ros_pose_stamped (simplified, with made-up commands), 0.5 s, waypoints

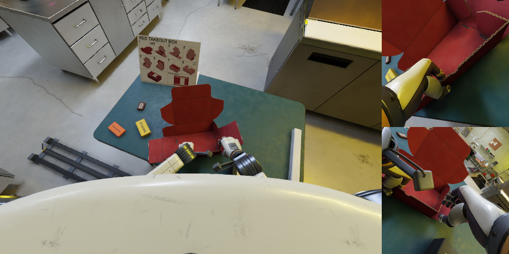R 352 -156 877, 14 4 -99, 97 17 15, 26, tips 15 26 124, 21 67 125, 4 68 125, -12 68 122, -27 70 109. L 348 7 771, -24 0 -97, -97 1 24, 0, tips 15 -33 123, 19 -46 124, 5 -45 123, -12 -47 122, -27 -49 109. Base. Head 0 62. Camera 112 1 1563, 47 0 -88, 0 -100 0
right_pose: {position: {x: 0.3519, y: -0.1557, z: 0.8767}, orientation: {x: 0.640, y: 0.765, z: 0.062, w: 0.042}}
right_gripper: {position: 0.0261}
right_thumb: {thumb_x: 0.0151, thumb_y: 0.0264, thumb_z: 0.1243}
right_index: {index_x: 0.0212, index_y: 0.0674, index_z: 0.1253}
right_middle: {middle_x: 0.0039, middle_y: 0.0676, middle_z: 0.1254}
right_ring: {ring_x: -0.0124, ring_y: 0.0677, ring_z: 0.1219}
right_little: {little_x: -0.0275, little_y: 0.0697, little_z: 0.1095}
left_pose: {position: {x: 0.3484, y: 0.0072, z: 0.7708}, orientation: {x: 0.697, y: -0.706, z: -0.086, w: 0.085}}
left_gripper: {position: 0.0000}
left_thumb: {thumb_x: 0.0145, thumb_y: -0.0327, thumb_z: 0.1230}
left_index: {index_x: 0.0187, index_y: -0.0461, index_z: 0.1238}
left_middle: {middle_x: 0.0052, middle_y: -0.0451, middle_z: 0.1229}
left_ring: {ring_x: -0.0124, ring_y: -0.0474, ring_z: 0.1220}
left_little: {little_x: -0.0273, little_y: -0.0487, little_z: 0.1093}
base: {forward: 0.0000, left: 0.0000, turn_left: 0.000}
head: {pan: -0.001, tilt: 1.082}

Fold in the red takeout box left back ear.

right_pose: {position: {x: 0.3498, y: -0.1372, z: 0.8577}, orientation: {x: 0.685, y: 0.725, z: 0.050, w: 0.048}}
right_gripper: {position: 0.0257}
right_thumb: {thumb_x: 0.0150, thumb_y: 0.0270, thumb_z: 0.1246}
right_index: {index_x: 0.0212, index_y: 0.0674, index_z: 0.1258}
right_middle: {middle_x: 0.0039, middle_y: 0.0670, middle_z: 0.1254}
right_ring: {ring_x: -0.0124, ring_y: 0.0676, ring_z: 0.1219}
right_little: {little_x: -0.0274, little_y: 0.0694, little_z: 0.1095}
left_pose: {position: {x: 0.3456, y: 0.0054, z: 0.7617}, orientation: {x: 0.697, y: -0.706, z: -0.089, w: 0.088}}
left_thumb: {thumb_x: 0.0179, thumb_y: -0.0578, thumb_z: 0.1133}
left_index: {index_x: 0.0196, index_y: -0.0336, index_z: 0.1178}
left_middle: {middle_x: 0.0051, middle_y: -0.0407, middle_z: 0.1205}
left_ring: {ring_x: -0.0124, ring_y: -0.0472, ring_z: 0.1219}
base: {forward: 0.0000, left: 0.0001, turn_left: 0.000}
